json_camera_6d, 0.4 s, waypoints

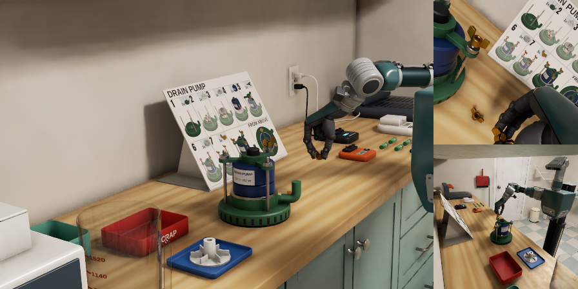R 257 22 1519, 2 97 24, -82 -12 56, 8, tips 15 34 125, 24 57 126, 6 58 126, -10 42 58, -22 41 53. Camera 523, -3 -97 -25
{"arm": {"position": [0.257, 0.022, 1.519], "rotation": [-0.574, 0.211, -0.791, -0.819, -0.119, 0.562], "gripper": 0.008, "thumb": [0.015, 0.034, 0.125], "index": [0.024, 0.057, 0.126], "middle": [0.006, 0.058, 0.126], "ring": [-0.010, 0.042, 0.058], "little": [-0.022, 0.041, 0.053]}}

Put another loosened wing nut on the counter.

{"arm": {"position": [0.274, 0.103, 1.546], "rotation": [-0.626, 0.207, -0.752, -0.779, -0.131, 0.613], "gripper": 0.000, "thumb": [0.015, 0.042, 0.123], "index": [0.023, 0.054, 0.124], "middle": [0.006, 0.053, 0.124], "ring": [-0.011, 0.042, 0.058], "little": [-0.021, 0.040, 0.053]}}
